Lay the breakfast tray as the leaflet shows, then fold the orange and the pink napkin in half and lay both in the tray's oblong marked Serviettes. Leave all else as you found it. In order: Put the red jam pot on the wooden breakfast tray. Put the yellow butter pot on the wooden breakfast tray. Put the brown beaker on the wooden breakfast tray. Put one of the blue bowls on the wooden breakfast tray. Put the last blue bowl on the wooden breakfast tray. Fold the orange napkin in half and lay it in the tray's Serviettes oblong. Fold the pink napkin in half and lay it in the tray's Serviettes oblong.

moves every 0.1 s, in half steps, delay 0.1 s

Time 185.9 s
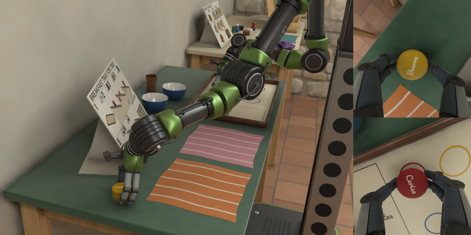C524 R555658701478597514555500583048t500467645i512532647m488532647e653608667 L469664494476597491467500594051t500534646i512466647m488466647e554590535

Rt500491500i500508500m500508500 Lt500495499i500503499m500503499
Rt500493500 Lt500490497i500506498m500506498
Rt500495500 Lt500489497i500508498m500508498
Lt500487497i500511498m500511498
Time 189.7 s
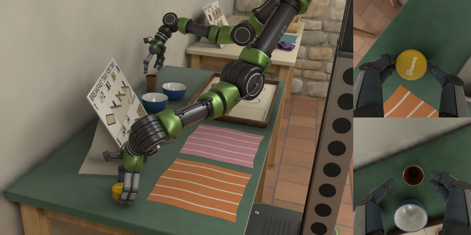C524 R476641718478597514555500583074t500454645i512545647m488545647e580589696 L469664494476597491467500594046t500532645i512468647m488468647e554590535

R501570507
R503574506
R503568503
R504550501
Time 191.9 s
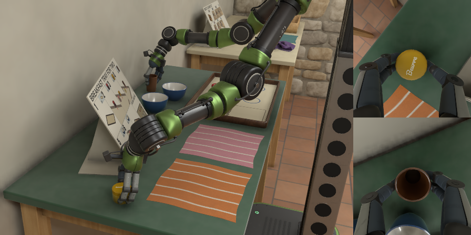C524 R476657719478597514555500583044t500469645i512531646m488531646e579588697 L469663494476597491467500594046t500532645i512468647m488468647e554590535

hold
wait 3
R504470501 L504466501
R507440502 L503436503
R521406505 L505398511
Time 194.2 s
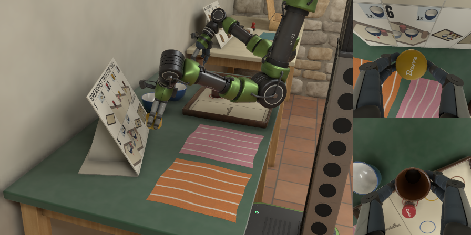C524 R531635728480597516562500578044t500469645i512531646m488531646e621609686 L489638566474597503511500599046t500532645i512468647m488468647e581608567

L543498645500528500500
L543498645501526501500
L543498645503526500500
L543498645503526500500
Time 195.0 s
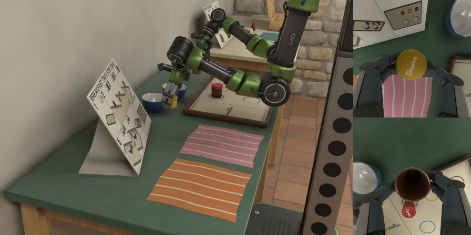C524 R531635728480597516562500578044t500469645i512531646m488531646e621609686 L501638613476597509538500592046t500532645i512468647m488468647e589610574

L541498646503528500500
L541498646501528501500
L541498644501526501500
L541496644503526500500
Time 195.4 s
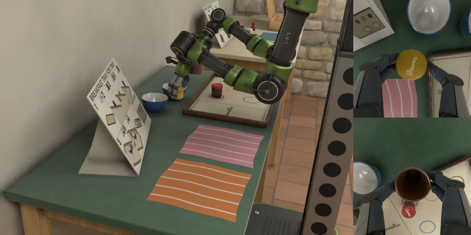C524 R531635728480597516562500578044t500469645i512531646m488531646e621609686 L508638636478597513552500586046t500532645i512468647m488468647e586609578

L543496645501526499500
L541496646501526499500
L541498646501526499500
L541498644503526500500
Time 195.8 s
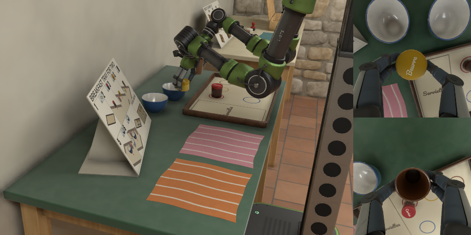C524 R531635728480597516562500578044t500469645i512531646m488531646e621609686 L514638660480597516563500578046t500532645i512468647m488468647e581608585

L540496639503526500500
L536496621501522501500
L528496598501518501500
L520498561
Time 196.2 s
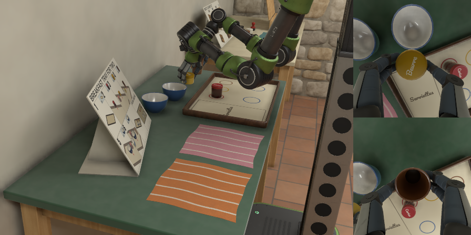C524 R531635728480597516562500578044t500469645i512531646m488531646e621609686 L520638681482597519573500569046t500532645i512468647m488468647e576604597

L511498531501506499500
hold
hold
hold
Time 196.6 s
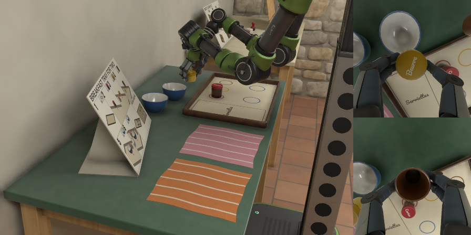C524 R531635728480597516562500578044t500469645i512531646m488531646e621609686 L522638688483597519575500566046t500532645i512468647m488468647e574602601

hold
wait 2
R501498496 L500498494
hold
hold
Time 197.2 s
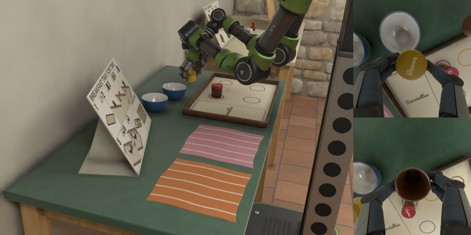C524 R531635728480597516562500578044t500469645i512531646m488531646e621609686 L522638687484597520575499566046t500532645i512468647m488468647e574602601

R500498497
L500498497
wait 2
B499498496
B494491484
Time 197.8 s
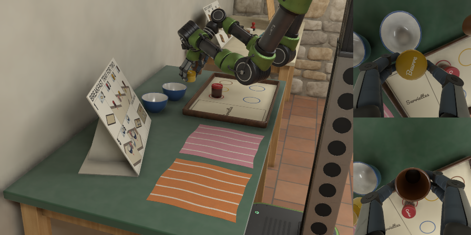C524 R531635728480597516562500578044t500469645i512531646m488531646e622609687 L521638687484597520575499566046t500532645i512468647m488468647e574602602

B488481466
B482471449
B478466440
B477466439
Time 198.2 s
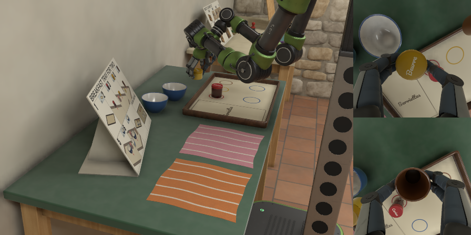C524 R547635741482597518569499573044t500469645i512530646m488531646e634609692 L533638701486597522581499559046t500532645i512468647m488468647e579602612

B480470445
B486477458
B492488477
hold
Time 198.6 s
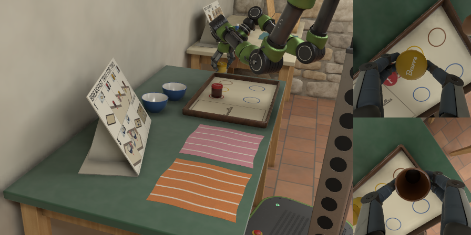C524 R582635764484597520579501561044t500469645i512531646m488531646e658609701 L563638727488597523589500545046t500532645i512468647m488468647e591602630

hold
hold
L506498500
hold
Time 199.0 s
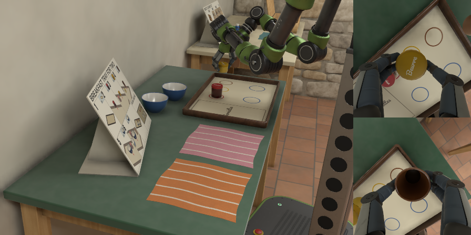C524 R582635764485597521580500560044t500469645i512530646m488531646e660609701 L562638727490597523590499544046t500532645i512468647m488468647e592602631

hold
hold
hold
hold
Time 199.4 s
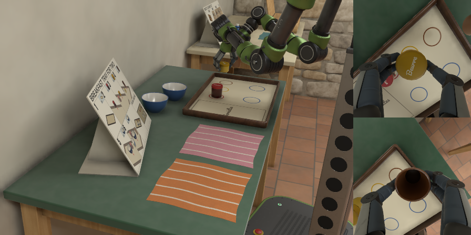C524 R584635765484597520580500560044t500469645i512530646m488531646e660609701 L564638728489597523590500544046t500532645i512468647m488468647e592602631

hold
hold
hold
L501516496
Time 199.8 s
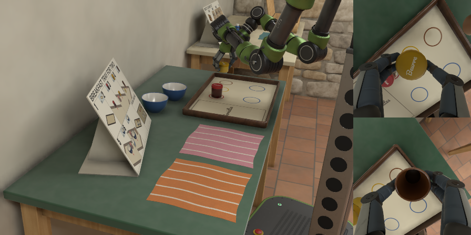C524 R583635764485597520580500560044t500469645i512530646m488531646e660609701 L563638727489597523590499544046t500532645i512468647m488468647e592602631

L502540493
L502570493
L502588493
L503594494
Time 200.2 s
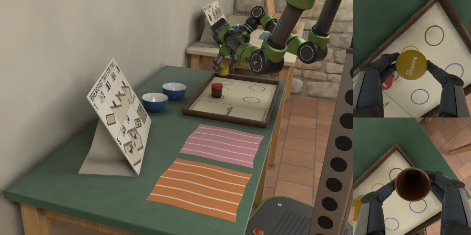C524 R583635764484597520580500560044t500469645i512530646m488531646e660609701 L564643727489597523590499544046t500532645i512468647m488468647e593603630

L501588496
L501568496
L500548497
L500526497
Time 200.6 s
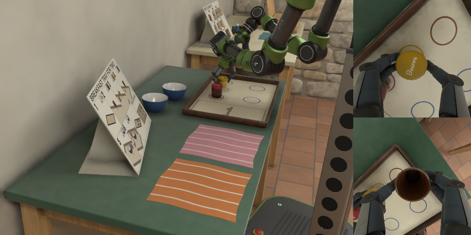C524 R583635764485597520580500560044t500469645i512530646m488531646e660609701 L564658727489597523590499544046t500532645i512468647m488468647e593603629

L500512497t500491498i500508498m500508498
Lt500497500i500503500m500503500
Lt500501500i500499500m500499500
Lt500502500i500498500m500498500
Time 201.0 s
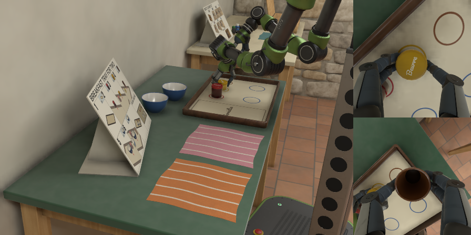C524 R583635764484597520580500560044t500469645i512530646m488531646e660609701 L564661727489597523590499544048t500532645i512468647m488468647e593603629

L501498499t500503500i500497500m500497500
Lt500504500i500496500m500496500
Lt500508500i500493500m500493500
hold
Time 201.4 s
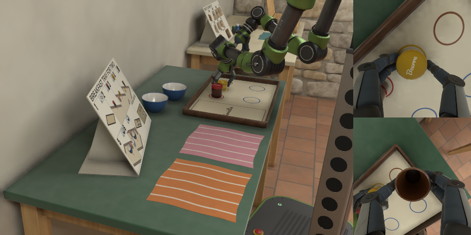C524 R583635764484597520580500560044t500469645i512530646m488531646e660609701 L564661727489597523590499544053t500535645i512465647m488465647e593603629

hold
hold
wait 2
R485500481500496500500 L500470497
R468504464500492500500 L499440496
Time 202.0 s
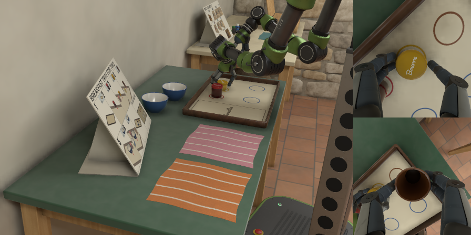C524 R583635764485597520580500560044t500469645i512530646m488531646e660609701 L564661727489597523590499544065t500542645i512459647m488459647e593603629

R450522445500488500500 L488406487500496500500
R442540437500488500500 L474392473500492500500
R449552441500490500500 L444412448499484499500
R463552455501492501500 L419444425497476497500t500504500i500496500m500496500
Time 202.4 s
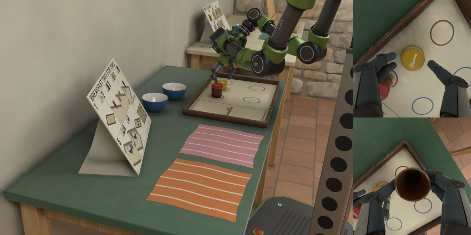C524 R577638758484597520577500564044t500469645i512530646m488531646e659609700 L562650726489597523589499546065t500542645i512459647m488459647e593603628

R479538473 L401474409497472497500t500511500i500489500m500489500
L391490402497468497500t500504500i500496500m500496500
L390496400499468499500t500509500i500491500m500491500
L389498399496468499500t500504500i500496500m500496500
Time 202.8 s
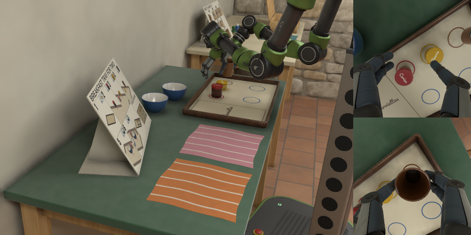C524 R572646753483597519575500566044t500469645i512530646m488531646e659609698 L548643713487597521582498557079t500549646i512452647m488452647e591605623

L389498399496468499500t500512500i500487500m500487500
L387498400496468499500t500518500i500482500m500482500
L389498399496466499500t500520500i500479500m500479500
L389498399497468500500i500485499m500485499
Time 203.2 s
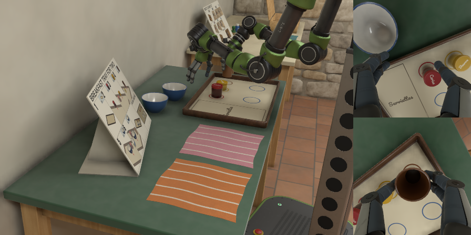C524 R572646753482597519575500566044t500469645i512530646m488531646e659609698 L530643697486598517570498571102t500560646i512441647m488441647e587605617

L389498399497468500500t500508499
L389498399499468499500t500503500
L387498400497466497500t500501500
L390498400497466497500
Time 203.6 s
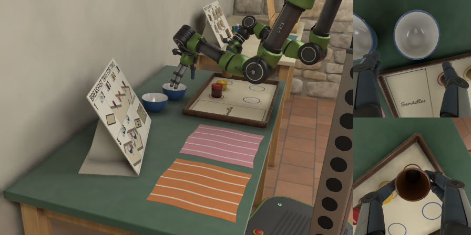C524 R572646753482597519575500566044t500469645i512530646m488531646e659609698 L512643682484598513557499582126t500575645i512427647m488427647e582605614

L389498402496468499500
L393498403496468499500
L407498415497472500500
L425498431497478500500
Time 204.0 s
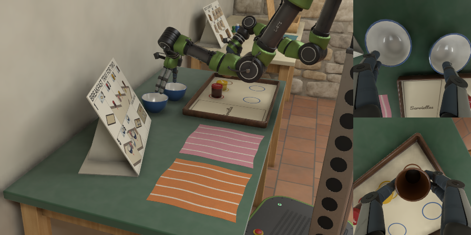C524 R572646753482597519575500566044t500469645i512530646m488531646e659609698 L494643666484598508541499591126t500575646i512426647m488426647e574602612

L453498454499486501500
hold
hold
hold
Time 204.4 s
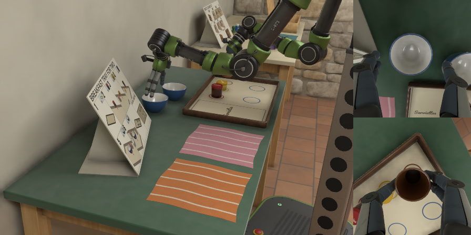C524 R572646752483597519575500566044t500469645i512530646m488531646e659609698 L484643657484598506532500595126t500575646i512426647m488426647e569600610

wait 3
L503498500
L504498501
hold
hold
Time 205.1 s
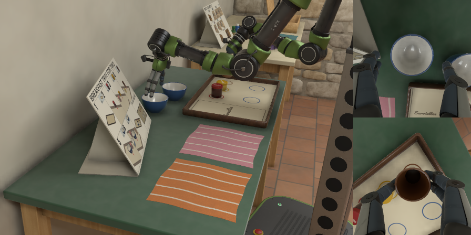C524 R572646752483597519575500566044t500469645i512530646m488531646e659609698 L484643657483598506531500595126t500575646i512426647m488426647e569600610

hold
R500520497 L501514501
R499540496 L501532501
R500550494 L501550501
R501544496 L503558500
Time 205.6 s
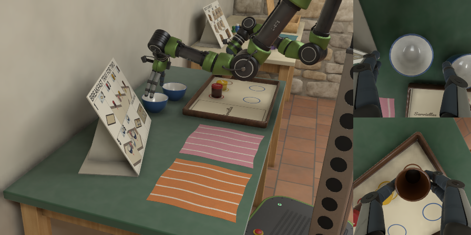C524 R572648752483597519575500567044t500469645i512530646m488531646e660609698 L484645657483598506531500595126t500575646i512426647m488426647e569600610

R501528499 L503556500
R501514499 L503548500500500500500
L501530499
hold
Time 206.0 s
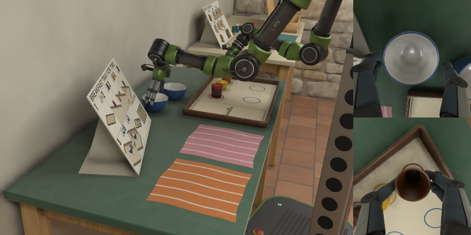C524 R572654752483597519575500566044t500469645i512530646m488531646e660609697 L484654657483598505531500595126t500575646i512426647m488426647e570601610

L501504499
Rt500509498i500493499m500492499 Lt500496500i500504500m500504500
R503498500t500503500i500498500m500497500 Lt500488500i500512500m500512500
Rt500499500i500501500m500501500 Li500512500m500512500
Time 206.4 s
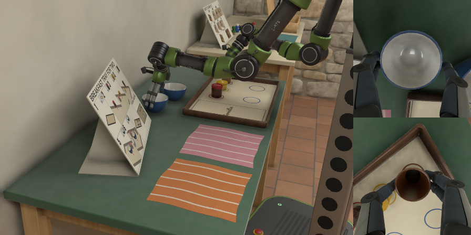C524 R572654752483597519575500566045t500469645i512531646m488531646e660609697 L484656657483598505531500595126t500574646i512427647m488427647e570601610

Rt500498500i500502500m500502500 Lt500489500i500511500m500511500
Rt500497500i500503500m500503500 Lt500489500i500502500m500510500
Rt500496500i500504500m500504500 Lt500499500m500500501
Rt500490500i500509500m500509500 Lt500495501i500506501m500503501
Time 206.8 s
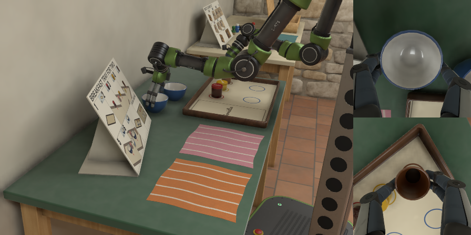C524 R572654752483597519575500566049t500467645i512533647m488533647e660609697 L484656657483598505531500595106t500562646i512438647m488440647e570601610

Lt500491502i500511502m500508502
R501500499 Lt500489502
Lt500487502i500512502m500510501
hold
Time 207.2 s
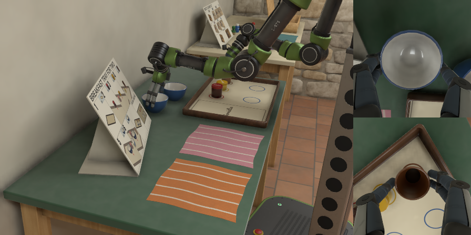C524 R572654752483597519575500566066t500458645i512541647m488541647e660609697 L484656657483598505531500595105t500561646i512439647m488440647e570601610

hold
R503478500 L506472500
R501452499 L514446503500502500500
R500420497500498500500 L539422512500506500500
R499402490500496500500 L569416520500512500500
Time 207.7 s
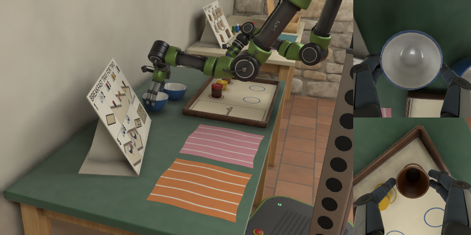C524 R572652752482596520575500566067t500457645i512542647m488542647e660609697 L484653658483598506532500595104t500561646i512439647m488441647e570601610

R486406466503488503500 L601434530500516500500
R473422440504480504500t500496500i500504500m500504500 L621456536500520500500
R461450416507470507500t500489500i500511500m500511500 L634480541500522500500
R455474404507466507500t500496500i500504500m500504500 L636490541500522500500
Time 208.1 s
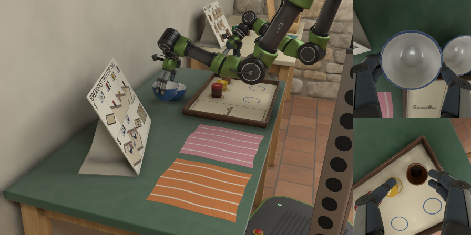C524 R570638748480596520571500570069t500457645i512542647m488542647e658609698 L497642662484598507539500592104t500561646i512439647m488441647e578604609

R459490412505468509500t500491500i500509500m500509500 L636496541500522500500
R467498429504474507500t500486500i500514500m500514500 L636498541500524500500
R481498454503484506500t500478500i500521500m500521500 L639498541500524497500
R491500476t500483501i500517501m500517501 L639498541500524497500
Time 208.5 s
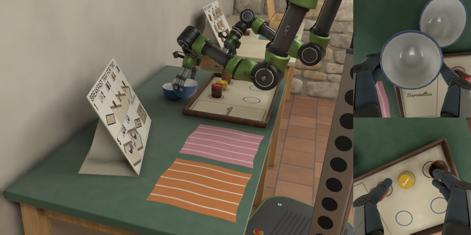C524 R563635734473594519558500581091t500445646i512553647m488553647e658609696 L519641668484598508550501587104t500561646i512439647m488441647e592608607

Rt500489501i500513500m500513500 L639498541501524499500
Rt500494499i500507499m500507499 L639498541500522500500
Rt500496499 L639498541500522500500
Rt500498499 L639498541501524499500
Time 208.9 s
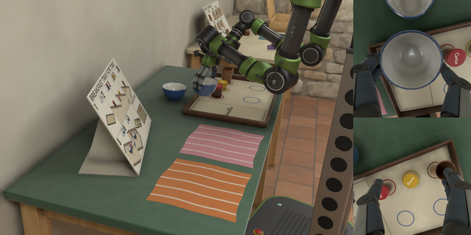C524 R561635731472594519555500583126t500427646i512573647m488573647e658609695 L541641675486598510560501580104t500561646i512439647m488441647e602610602

L636500541501524499500
L636504541501524499500
L636506541501522499500
L638508542501522499500
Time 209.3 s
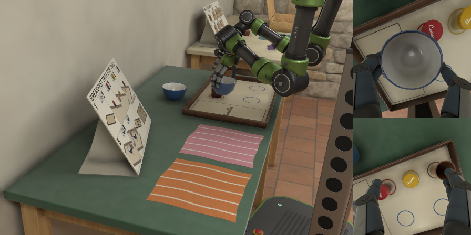C524 R561635731471594519555500583126t500425645i512574646m488574646e658609695 L562642682487598512570501571104t500561646i512439647m488441647e609610598

L636510541501522499500
L632512539501522499500
L615512533501520499500
L594510526500516497500
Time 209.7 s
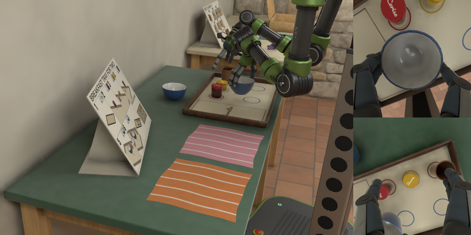C524 R561635731471594519555500583126t500425645i512574646m488574646e658609695 L584643689488598514578501562104t500561646i512439647m488441647e611610594

R501498499 L559506515
L531502509
L513500502500502500500
hold
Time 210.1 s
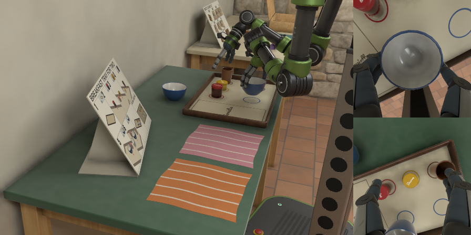C524 R561635731471594519555500583126t500425645i512574646m488574646e658609695 L596645692490599514582500557104t500561646i512439647m488441647e610610594

L501498499
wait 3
L499498499
hold
hold
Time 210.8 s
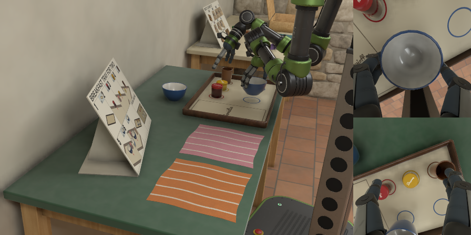C524 R561635731471594519555500583126t500425645i512574646m488574646e658609695 L596645693490599514582500557104t500561646i512439647m488441647e610610594

hold
L501520499
L503540500
L504550499
